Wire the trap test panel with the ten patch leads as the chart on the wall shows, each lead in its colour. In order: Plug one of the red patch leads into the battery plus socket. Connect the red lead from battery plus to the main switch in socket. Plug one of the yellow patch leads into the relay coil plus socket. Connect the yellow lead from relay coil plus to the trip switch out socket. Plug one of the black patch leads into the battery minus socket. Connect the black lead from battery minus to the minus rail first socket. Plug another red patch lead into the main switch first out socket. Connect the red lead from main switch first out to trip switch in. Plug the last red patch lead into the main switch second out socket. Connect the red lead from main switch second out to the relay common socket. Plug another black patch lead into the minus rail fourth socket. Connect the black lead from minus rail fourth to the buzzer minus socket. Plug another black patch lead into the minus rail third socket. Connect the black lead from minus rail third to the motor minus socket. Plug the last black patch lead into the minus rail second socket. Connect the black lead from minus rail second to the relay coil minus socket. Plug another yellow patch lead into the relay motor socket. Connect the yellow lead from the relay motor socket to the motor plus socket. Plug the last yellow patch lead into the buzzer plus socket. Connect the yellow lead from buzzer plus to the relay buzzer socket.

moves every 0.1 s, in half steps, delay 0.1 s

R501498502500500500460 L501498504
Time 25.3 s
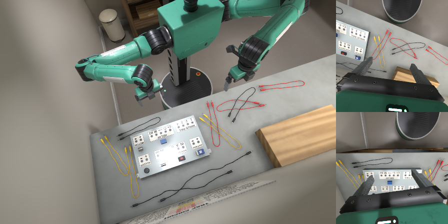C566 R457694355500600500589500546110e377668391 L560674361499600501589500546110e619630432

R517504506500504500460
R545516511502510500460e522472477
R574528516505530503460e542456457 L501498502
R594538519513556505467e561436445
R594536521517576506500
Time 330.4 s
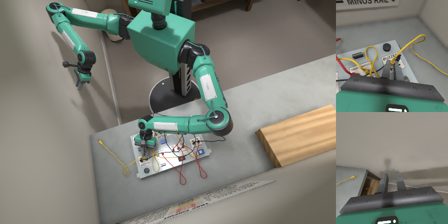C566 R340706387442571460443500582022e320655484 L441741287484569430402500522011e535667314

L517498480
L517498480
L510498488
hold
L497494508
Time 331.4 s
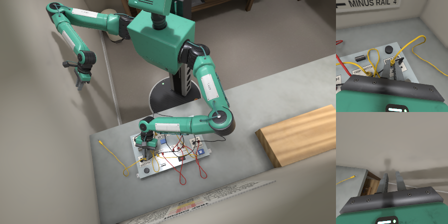C566 R340706387442571460443500582022e320655484 L442740286484569430402500522011e538668314

L501498502
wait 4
L500500500
hold
L500508500
L501516502e490504498
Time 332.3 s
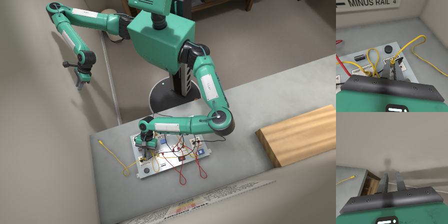C566 R340706387442571460443500582022e320655484 L442740286484569430402500522011e537668314

L501520502
L501522502
L500522500
L500520500
L500522500
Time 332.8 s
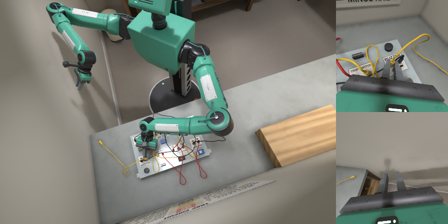C566 R340706387442571460443500582022e320655484 L442744286485569429402500522011e536669314

L500524500
L500522500
hold
hold
L500506500
L500490500
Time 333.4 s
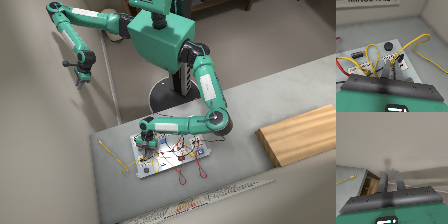C566 R340706387442571460443500582022e320655484 L442745286485568428402501521011e535670313

L501478502
L501470502501500502500e502480504
L501466502e504482503
L499472503e501488502
L500484500
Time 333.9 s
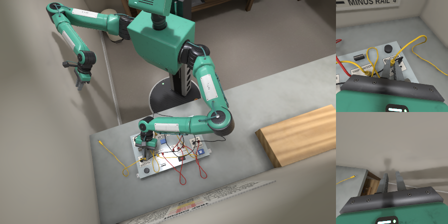C566 R340706387442571460443500582022e320655485 L442740286484570430402500522011e537667314

L502490499
L503494501
hold
hold
hold
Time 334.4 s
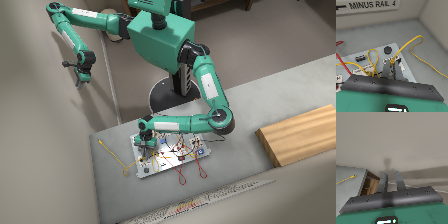C566 R340706387442571460443500582022e320655485 L442738286485570430402500522011e537666314

hold
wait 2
L497496508496500502500
L494496514495500503500
L493504513
L496512509
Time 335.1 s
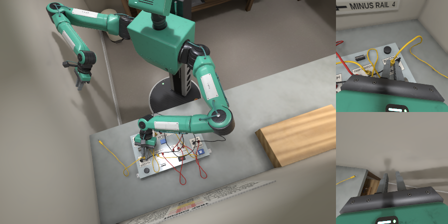C566 R340706387442571460443500582022e320655485 L441738287484568429402500522011e536666314

L498516505
L503512501
L509506491
L515502481
L518500478e513498503
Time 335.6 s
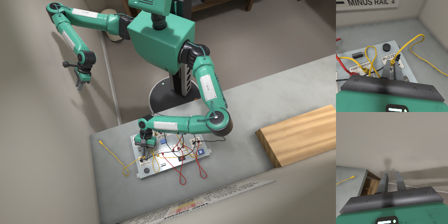C566 R340706387442571460443500582022e320655485 L441741288484568428402499522011e535668314

L518500478
L520498477
L520498477
L517498476
L518498478
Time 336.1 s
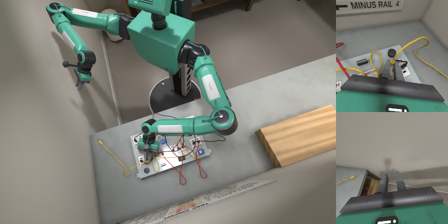C566 R340706387442571460443500582022e320655485 L445741281484568428402499522011e541668315

L512498487
hold
L494496510
L488494520
L481494530e473492496
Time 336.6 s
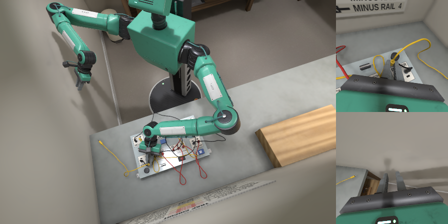C566 R340706387442571460443500582022e320655485 L447741279484568428402499522011e543669315

L480494535
L483496529
L488498520
L496498511
L500498504
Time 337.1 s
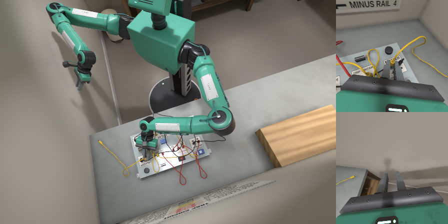C566 R340706387442571460443500582022e320655484 L442740285484568428402500521011e537668314

L501498502
hold
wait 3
L501506502
L501516502
L501520502497500499500
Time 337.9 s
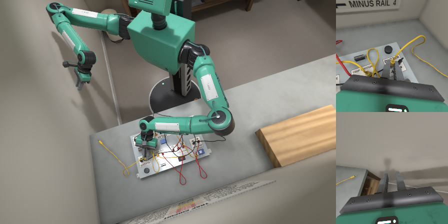C566 R340706387442571460443500582022e320655485 L442741286484568428402499522011e537668314

L501520502
L501520502
L501520502
L500522500
L500524500e490506498
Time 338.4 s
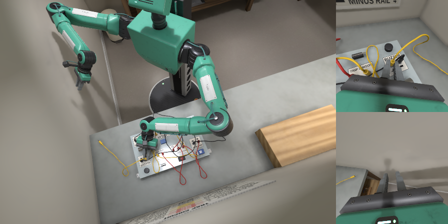C566 R340706387442571460443500582022e320655484 L442744286484566426402500521011e535671313

hold
hold
L502524499
hold
L502524499
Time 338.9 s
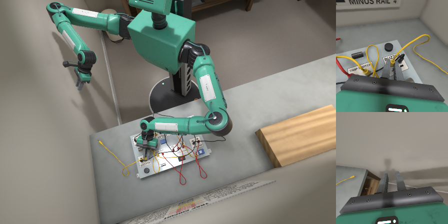C566 R340706387442571460443500582022e320655484 L442745286484565426402501521011e534670313

hold
hold
L500508500
L501498502
L501496502
hold
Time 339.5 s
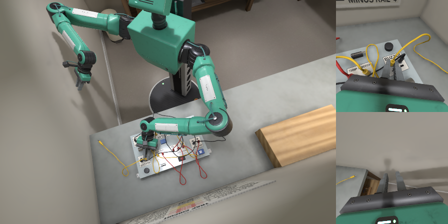C566 R340706387442571460443500582022e320655484 L442745286484566427402500521011e535671313

hold
hold
hold
L501496502501500502510
L501496502501500502507
hold
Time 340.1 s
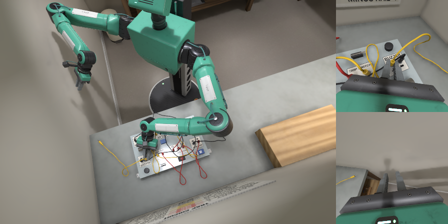C566 R340706387442571460443500582022e320655485 L442745286484567428402500521011e535670313

hold
L503496505
L505488513
L505474524
L508462534
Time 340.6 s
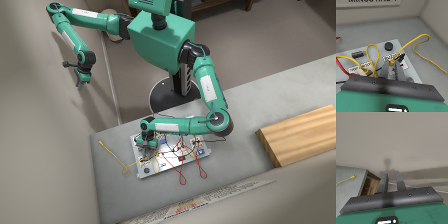C566 R340706387442571460443500582022e320655485 L442744287484567428402500521018e536670314

L509456536e504474504
L507452537e503470505
L501438533503500501500e504468507
L492418529508498507500e512464510
L469420522522494520504e511470508
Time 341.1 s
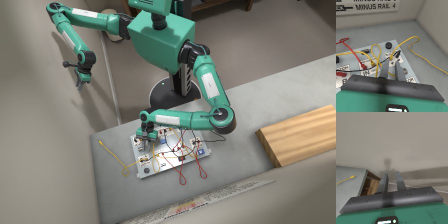C566 R340706387442571460443500582022e320655485 L443734295484567428402499522018e538663315

L437442521542488535500e494492501
L409466519557484543500e472510494
L394486520562480543500e458522488
L387496524565478541500e444532486
L385500525567478535500e435538486
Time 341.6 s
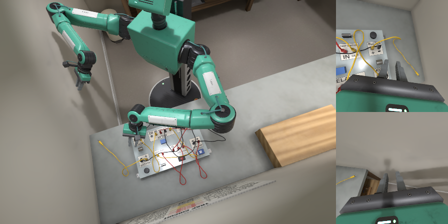C566 R340706387442571460443500582022e320655484 L425719301468583455406466502022e535661315

L387500524571476529500
L387500524573476524500
L387500524574474518500
L389502525574476514500
L392508526573476508500
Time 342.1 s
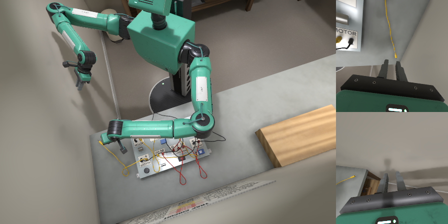C566 R340706387442571460443500582022e320655485 L394718308452588503421458455022e515672312

L400518524575478502500
L410534521566482498500
L425556516550488497500
L444570513530494498500
L468576507
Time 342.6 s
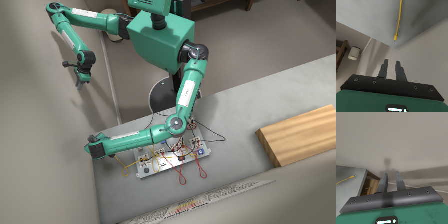C566 R340706387442571460443500582022e320655485 L369725313447573544433496426022e487688318

L484568504
L494552501
L498532501
L501514502
hold
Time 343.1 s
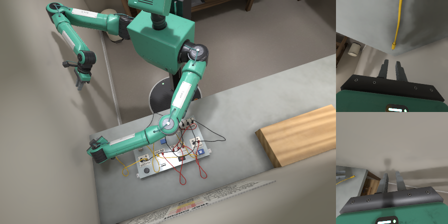C566 R340706387442571460443500582022e320655485 L363741314447570547433500426022e480697322

hold
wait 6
L505496502
hold
hold
hold
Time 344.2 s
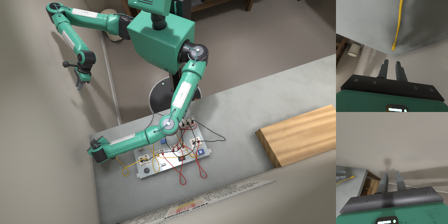C566 R340706387442571460443500582022e320655485 L363742314447570547433500425022e480698321

L502520504502498499500
L502540504
L502548504499498498500
L504542503
L504534503500498500500
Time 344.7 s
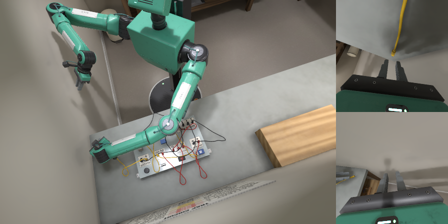C566 R340706387442571460443500582022e320655485 L363749315447571547434500425022e480701322

L503524501
L503516501
L503510501
L503504501
hold
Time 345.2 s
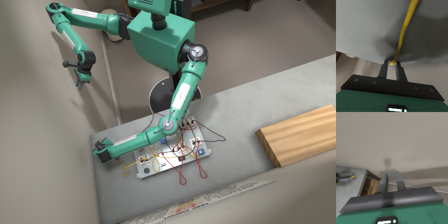C566 R340706387442571460443500582022e320655485 L363755315447571546435501424022e479704323

L503500501500500500478
hold
hold
hold
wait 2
L508474503
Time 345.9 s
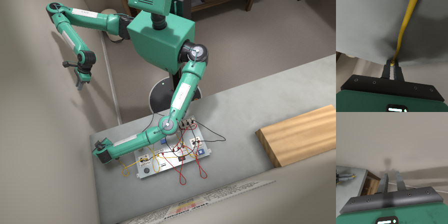C566 R340706387442571460443500582022e320655485 L363755315447571547435501424010e479705323

L513444503
L517410503498500501500
L522394504495502498500
L533394503479504493500
L544404502462506488500
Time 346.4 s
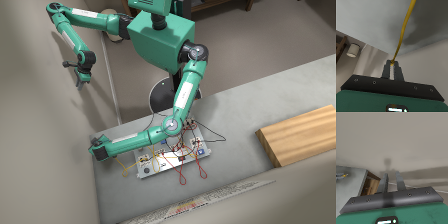C566 R340706387442571460443500582022e320655485 L367737315448573544434499424010e484696319

L563420504452508484500
L581438504445510481500
L597458505443510475500
L606474505445512472500
L613486506446512469500
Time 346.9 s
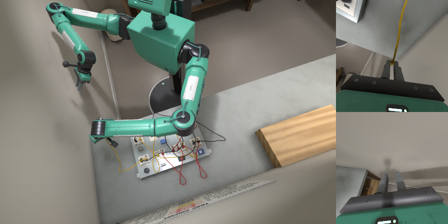C566 R340706387442571460443500582022e320655485 L386720316464593507426477436010e498670315

L615496507447512466500
L617498510448514464500
L617498510452514462500e526436516
L617498510452512459500
L615500509453510456500
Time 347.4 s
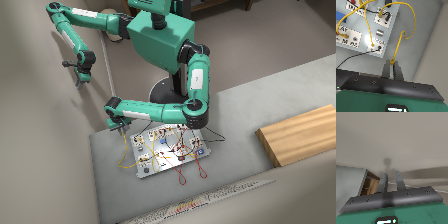C566 R340706387442571460443500582022e320655485 L413719318489594469414475456010e510651317

L606506509458508456500
L594512509463506458500
L578520508470506463500e474482511
L564530508477504471500e472494507
L547540508487502484500e479510499
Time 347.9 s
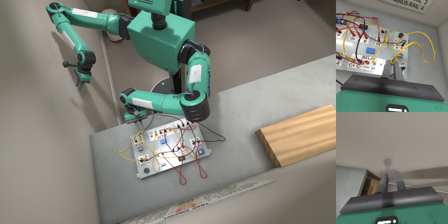C566 R340706387442571460443500582022e320655485 L441722320518574435405497470010e510641321

L532548506
L522550504
L515548504
L508536503
L505526502
